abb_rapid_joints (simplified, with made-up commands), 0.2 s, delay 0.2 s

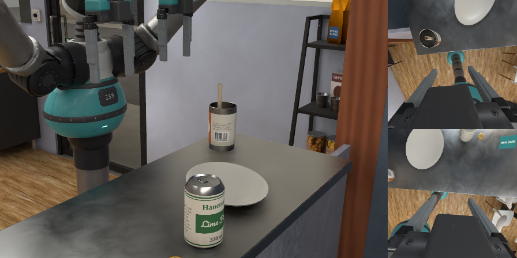R joints -19 136 45 95 -46 99 -145, 342 -235 1493, 4 0 -100, 0 -100 0, 80. L joints 142 29 -97 103 -41 98 -105, 274 45 1488, 0 0 -100, 0 -100 0, 80. Torso joints 504. Camera 997 -873 1679, -56 77 -31, 81 59 1
T_ROB_R: MoveAbsJ [-18.5,135.6,45.2,94.8,-46.1,99.0,-145.0], v10, fine, tool0;
T_ROB_R: g_MoveTo 80.0;
T_ROB_L: MoveAbsJ [142.2,28.5,-96.8,102.6,-41.3,98.2,-105.1], v10, fine, tool0;
T_ROB_L: g_MoveTo 80.0;
Set_torso [504.2];

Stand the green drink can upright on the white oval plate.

T_ROB_R: MoveAbsJ [-25.3,132.8,42.8,95.9,-59.7,80.7,-148.2], v300, fine, tool0;
